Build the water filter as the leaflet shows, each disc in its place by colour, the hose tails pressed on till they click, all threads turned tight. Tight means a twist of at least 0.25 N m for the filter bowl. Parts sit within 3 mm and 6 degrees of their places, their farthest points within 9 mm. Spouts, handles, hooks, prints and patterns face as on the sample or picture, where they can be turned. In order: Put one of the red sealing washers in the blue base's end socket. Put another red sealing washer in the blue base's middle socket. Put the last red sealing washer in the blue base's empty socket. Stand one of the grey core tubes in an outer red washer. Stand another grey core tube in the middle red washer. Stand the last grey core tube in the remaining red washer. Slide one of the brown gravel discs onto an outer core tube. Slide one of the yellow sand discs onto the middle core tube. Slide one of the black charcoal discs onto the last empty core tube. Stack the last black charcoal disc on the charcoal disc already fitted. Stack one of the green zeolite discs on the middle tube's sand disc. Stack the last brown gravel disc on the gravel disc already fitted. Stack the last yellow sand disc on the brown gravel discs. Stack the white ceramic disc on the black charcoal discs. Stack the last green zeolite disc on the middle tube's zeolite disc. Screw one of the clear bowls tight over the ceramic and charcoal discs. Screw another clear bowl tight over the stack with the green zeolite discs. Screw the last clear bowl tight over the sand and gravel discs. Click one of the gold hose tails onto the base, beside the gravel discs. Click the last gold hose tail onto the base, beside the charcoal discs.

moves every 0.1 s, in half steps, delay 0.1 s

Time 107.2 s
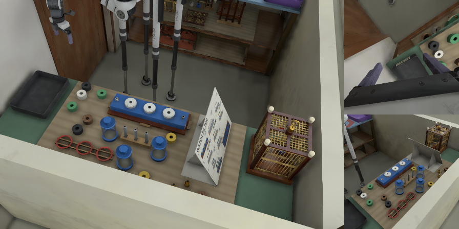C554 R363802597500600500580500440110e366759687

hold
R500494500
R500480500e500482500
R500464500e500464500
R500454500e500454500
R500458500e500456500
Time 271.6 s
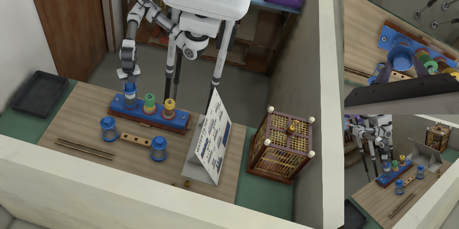C554 R465812517500600500585500552056e477748608

R502500499498388501500
R501500502500388500500
R501500502501388502500
R498500501501388502500
R500500500500388500500
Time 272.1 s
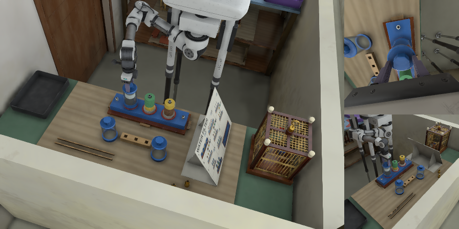C554 R465812517500600500501500600056e474758608

R498500501500388500500
R500500503498388501500
R500500503498388501500
R500500500500388500500
R499500498501388502500
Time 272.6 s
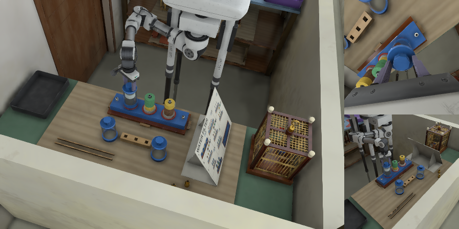C554 R465812518500600500416500555056e473765608

R499500498500388500500e497510500
R498500501500388500500e501496502
R498500501500388500500
R500500500501388502500
R499500498500388500500e501492502
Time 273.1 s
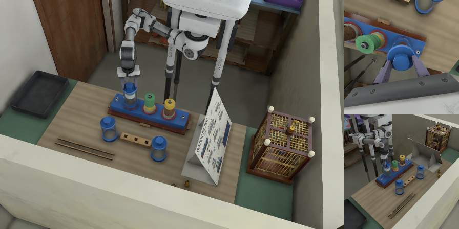C554 R465812518500600500405500468056e472767608

R499500498500388500500e503484505
R498500501498388501500
R500500500500388500500e497514500
R499500498500388500500e502488499
R500500497500388500500
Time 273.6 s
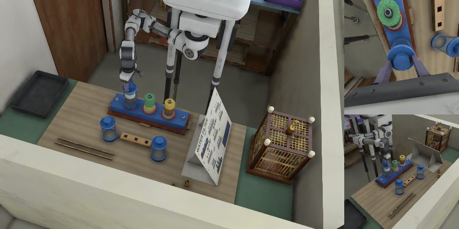C554 R464812518500600500487500401056e472767608

R500500500501388502500
R500500500500388500500e497512500
R502500499500388500500e503484500
R500500500498388501500
R502500499498396501500
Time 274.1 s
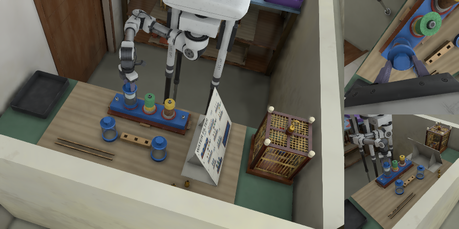C554 R464812517500600500570500429056e472767608

R500500500500432500500
hold
hold
R500500500501500502480
hold
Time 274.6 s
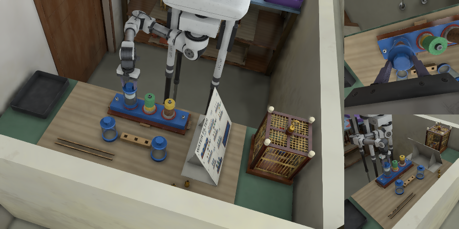C554 R465812517500600500596500471056e471769607

R500502500500500500500
hold
R500500500
hold
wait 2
R498500501500546500500
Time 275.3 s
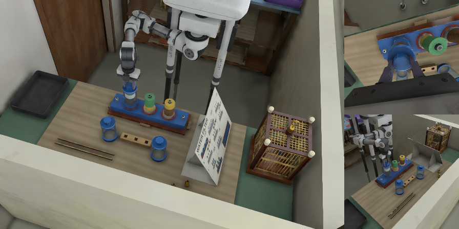C554 R465812517500600500596500472041e471769607

R498500501500590500500
R498500501500612500500e508466504
R498500501500612500500
R498500501499612498500
R498500501499612498500
